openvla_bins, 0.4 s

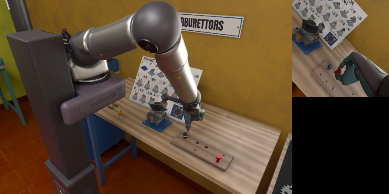R 193 128 892, 2 88 48, 43 -44 79, 4, tips 15 32 124, 16 57 125, 7 45 63, -10 43 56, -22 42 51. Base. Camera 657, -2 -87 -48

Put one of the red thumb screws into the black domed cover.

86 78 167 128 128 128 0 128 128 128 128 128 128 128 128 128 128 128 128 128 128 128 128 128 128
